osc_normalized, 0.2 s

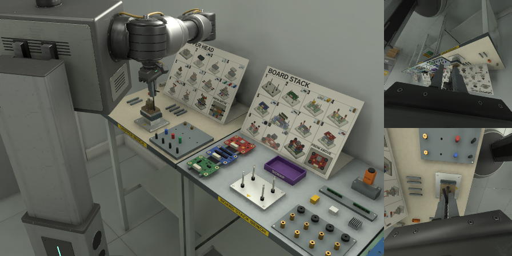R 488 -106 1021, 0 -1 -100, -96 28 0, 4. L 398 308 1107, 0 -71 -71, 100 0 0, 22. Base. Camera -860 -622 1774, 81 21 -54, 24 -97 -1

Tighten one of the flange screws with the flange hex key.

[-0.001, -0.006, 0.000, 0.004, -0.009, -0.589, 1.00, 0.000, 0.000, 0.000, 0.000, 0.000, 0.000, 0.61, 0.000, 0.000, 0.000]
